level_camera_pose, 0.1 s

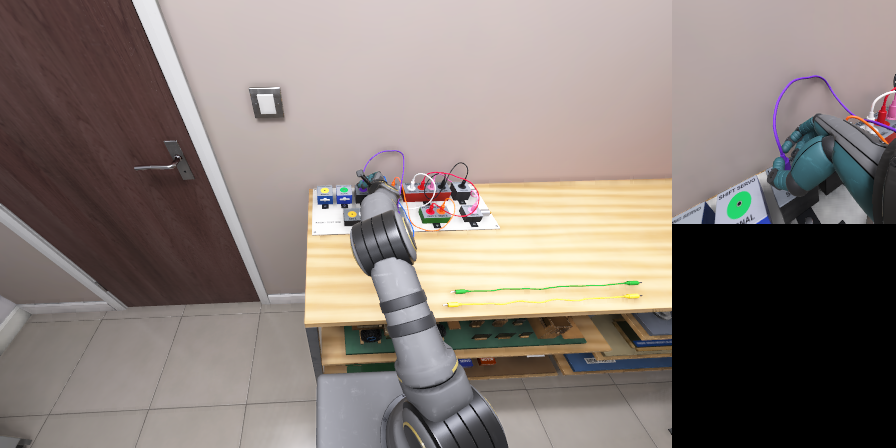R 88 567 726, -58 57 58, 69 -3 72, 3, tips 15 28 91, 15 50 92, 5 36 62. Base. Camera 645, 0 73 68, 100 0 0
R522642432442557558569497572003t500500500i500500500m500500500 B500500500

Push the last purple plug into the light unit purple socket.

R522642431442557558569497572000t500501500i501495500
